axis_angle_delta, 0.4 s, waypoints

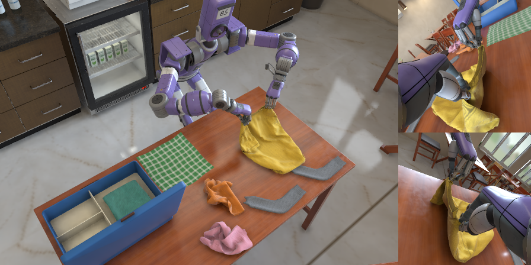R 550 -105 157, 9 15 -98, 49 85 17, 0, tips 14 42 124, 22 51 126, 5 46 124, -13 47 122. L 550 63 158, 9 -15 -98, -49 85 -18, 0, tips 14 -42 125, 21 -53 126, 3 -50 126, -13 -47 121. Base. Camera 1343 -1045 1486, -49 41 -77, 61 79 3

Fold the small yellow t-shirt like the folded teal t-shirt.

right position: -1.1 0.1 -0.4; rotation: -0.79 0.60 0.15 1.5; thumb: 0.6 3.2 -1.7; index: -0.3 -2.3 -1.1; middle: 0.0 -0.8 -0.5; ring: 0.0 0.0 0.0
left position: -1.0 0.0 -0.4; rotation: 0.77 0.45 -0.44 1.2; thumb: 0.4 -3.6 -1.8; index: -0.1 2.3 -1.0; middle: 0.2 1.1 -0.6; ring: 0.0 0.0 0.0
